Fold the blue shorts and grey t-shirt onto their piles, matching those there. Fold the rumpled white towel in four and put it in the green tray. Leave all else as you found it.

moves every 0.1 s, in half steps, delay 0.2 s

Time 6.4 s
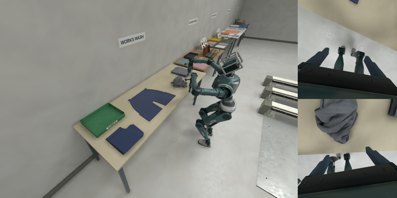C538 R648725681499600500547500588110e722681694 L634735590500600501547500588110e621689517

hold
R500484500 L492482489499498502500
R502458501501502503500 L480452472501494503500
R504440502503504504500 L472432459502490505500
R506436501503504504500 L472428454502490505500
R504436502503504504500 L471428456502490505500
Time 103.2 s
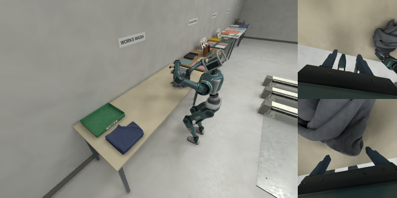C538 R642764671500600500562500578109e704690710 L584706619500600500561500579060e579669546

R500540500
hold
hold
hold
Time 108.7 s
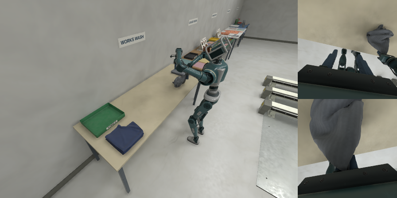C538 R642738671500600500562500578010e702661710 L584670619500600500561500579060e579635547

R500476500e496470500 L501476498e499468497
hold
hold
hold
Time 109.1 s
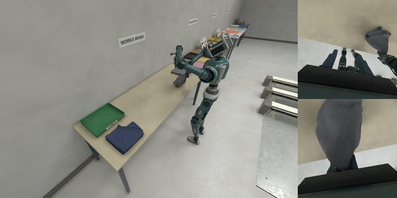C538 R642732671500600500562500578010e701653710 L585664619500600500561500579060e579627546

hold
L500498500
hold
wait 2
R500498500
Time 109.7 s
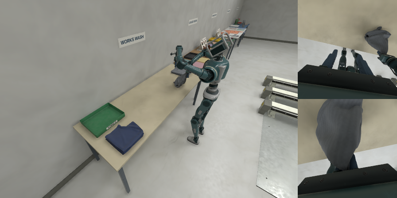C538 R642732671500600500562500578010e701653710 L584664619500600500561500579060e579627546

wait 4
R487462507504500504500 L490500484507500495500
R476426512508500511500 L482500469515500492500
R469406513512500513500 L477500457519500489500
R471408512512500513500 L479500458519500489500
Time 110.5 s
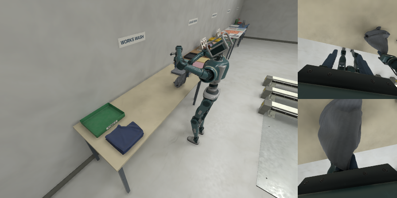C538 R640727672497600502562500578010e702652710 L583664617502600504561496579060e578627544

R470410514512500513500 L481500463519500489500
R470410514511500514500e505452491 L481502466519500489500
R471408512511500514500 L481500466519500489500
R472408511512500513500 L481500466519500489500
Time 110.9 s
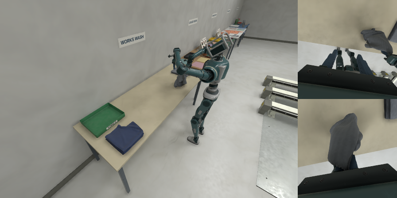C538 R634708675488599510562500578010e703643710 L579664609510598518560480577060e577634530

R472408511512500513500 L482500469519500489500
R472408511512500513500 L484500470517500488500
R474408511509500513500 L485498472517500488500
R477406511511500514500 L486498475519500489500
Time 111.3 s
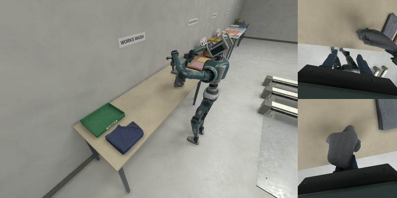C538 R628688677478596517562500579010e704634708 L575664602517593531558465574060e579640518

R478408509512500513500e501458485 L488496478519500489500
R476406508512500513500e500456482 L490498479519500489500
R476406508512500515500e502462483 L491496482519500489500
R478406507515500519500e503466481 L491498482516500490500
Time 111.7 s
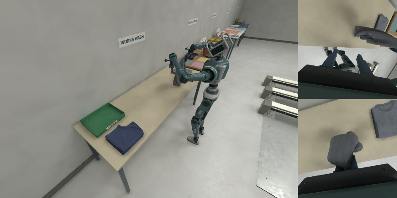C538 R624669679469592524562500579010e704626705 L572664596525587543555451568060e582645509

R478406507515500519500e503466481 L493496483516500490500
R478404507515500519500e501466480 L496496482518500491500
R478404504515500519500e499466479 L496496482519500489500
R478404504517500520500e499466479 L496496482519500489500
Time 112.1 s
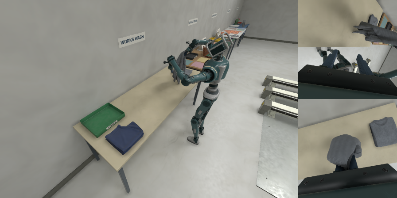C538 R618646681457584534562500579010e705617700 L571663592531577555550437559060e586649501

R478402504517500520500e498468477 L497496483519500489500
R478402504515500519500e498470477 L500496482516500490500
R480402503514500521500e498470477 L500494482516500490500
R481402502514500521500 L502494483519500489500
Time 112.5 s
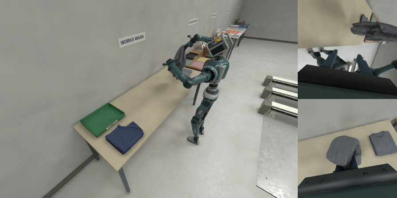C538 R614628682447574542562499579010e704612696 L570662589536568564546427551060e589651496

R479404501517500520500 L504494484519500489500
R480402499517500520500 L504494484517500488500
R480400499517500520500 L505494487516500490500
R482400500514500521500 L506494488518500491500
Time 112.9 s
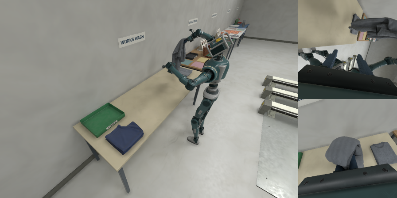C538 R610608682438561549562500579010e703605691 L571661585541556572540418541060e593653491

R483402498515500519500 L508494488519500489500
R484402496517500520500 L508494488519500489500
R484400496517500520500 L508494488518500491500
R486406497515500519500 L509494491516500490500
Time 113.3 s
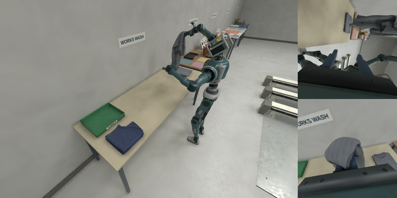C538 R607587682431547555562500579010e701600685 L572660583545543579533411530060e597655487

R492440498509500513500 L507496495510500494500
R498478499
hold
hold
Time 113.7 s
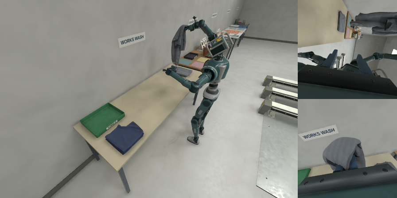C538 R604571681426535558562500579010e699596678 L574659581547533582529406521060e600656485

hold
hold
hold
hold
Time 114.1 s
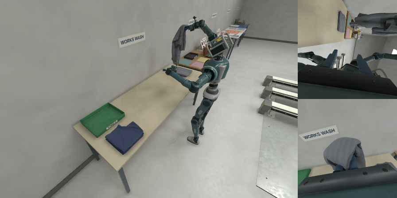C538 R604571681426534558562500579010e699596678 L574659581547533582529407521060e600656484

hold
hold
hold
hold
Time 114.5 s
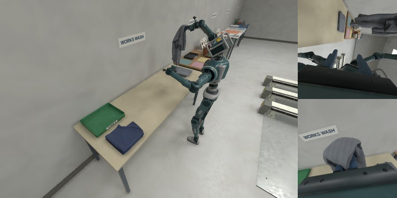C538 R604571681426535558562500579010e699596678 L573659581547533582529407521060e600656484

hold
hold
hold
hold
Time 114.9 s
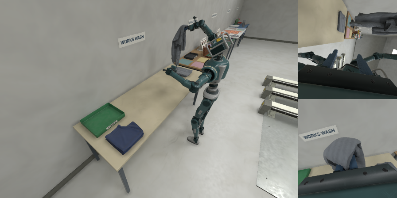C538 R604571681426535558562500579010e699596678 L573659581547533582529407521060e600656484

hold
hold
hold
hold
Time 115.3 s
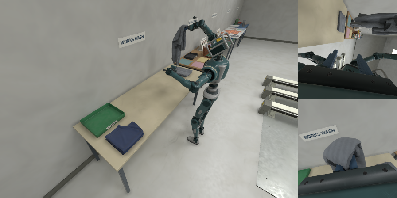C538 R604571681426535558562500579010e699596678 L573659581547533582529407521060e600656484

hold
hold
hold
hold
hold
